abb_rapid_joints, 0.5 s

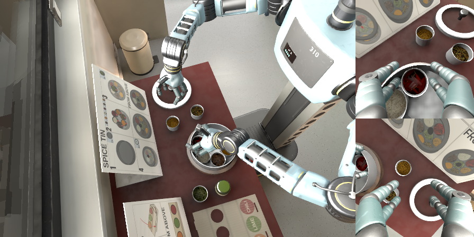R joints 72 35 -65 93 -109 91 -72, 552 -124 146, 20 14 -97, 56 -83 0, 61, tips 19 -38 131, 19 38 131, -19 39 131, -19 -38 131. L joints 87 48 -108 111 -116 35 -64, 514 65 66, 41 -48 -78, -76 -65 0, 61, tips 19 38 131, 19 -38 131, -19 -38 131, -19 38 131. Torso joints 716. Base. Camera 632 345 910, -8 -42 -90, -94 33 -7
T_ROB_R: MoveAbsJ [71.8,35.0,-64.9,92.6,-109.1,90.8,-72.4], vmax, fine, tool0;
T_ROB_R: g_MoveTo 60.5;
T_ROB_R: Set_thumb [18.6,-38.4,131.2];
T_ROB_R: Set_index [18.6,38.3,131.0];
T_ROB_R: Set_middle [-18.6,38.7,131.4];
T_ROB_R: Set_ring [-18.6,-38.0,130.5];
T_ROB_L: MoveAbsJ [87.2,47.6,-107.8,110.9,-116.2,35.4,-63.9], vmax, fine, tool0;
T_ROB_L: g_MoveTo 60.6;
T_ROB_L: Set_thumb [18.6,38.4,131.2];
T_ROB_L: Set_index [18.6,-38.4,131.3];
T_ROB_L: Set_middle [-18.6,-37.7,130.6];
T_ROB_L: Set_ring [-18.6,37.8,130.8];
Set_torso [716.3];
Set_base [0.0,0.0,0.0];

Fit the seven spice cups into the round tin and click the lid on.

T_ROB_R: MoveAbsJ [71.3,34.5,-65.6,96.1,-109.5,92.0,-68.4], vmax, fine, tool0;
T_ROB_R: g_MoveTo 68.5;
T_ROB_R: Set_thumb [18.6,-42.4,131.2];
T_ROB_R: Set_index [18.6,42.3,131.0];
T_ROB_R: Set_middle [-18.6,42.7,131.4];
T_ROB_R: Set_ring [-18.6,-43.0,131.5];
T_ROB_L: MoveAbsJ [91.5,50.8,-106.0,113.5,-109.9,39.4,-66.8], vmax, fine, tool0;
T_ROB_L: g_MoveTo 60.8;
T_ROB_L: Set_index [18.6,-38.8,131.3];
T_ROB_L: Set_middle [-18.6,-38.5,130.7];
T_ROB_L: Set_ring [-18.6,38.5,130.8];
Set_base [-0.1,0.1,0.0];
